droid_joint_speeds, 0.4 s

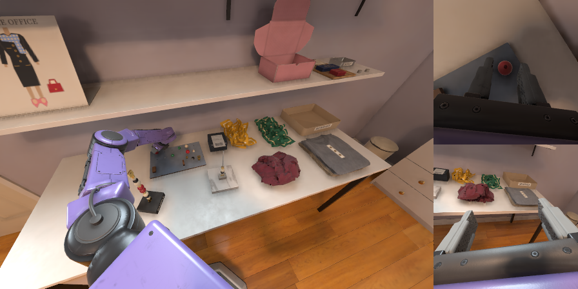R joints 3 10 -103 127 46 140 -119, 317 -460 1159, 84 53 -12, 53 -76 38, 94. L joints 84 70 57 63 41 76 93, 429 725 867, -14 63 -77, 98 21 0, 38. Torso joints 824. Head 34 45. Camera 118 46 1543, 59 40 -71, 56 -83 0

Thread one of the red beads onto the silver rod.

[0.00, 0.00, 0.00, 0.00, 0.00, 0.00, 0.00, 0.00, -0.26, -0.20, 0.03, -0.36, 0.25, -0.22, 0.02, 0.59, 0.000, 0.00, 0.00]
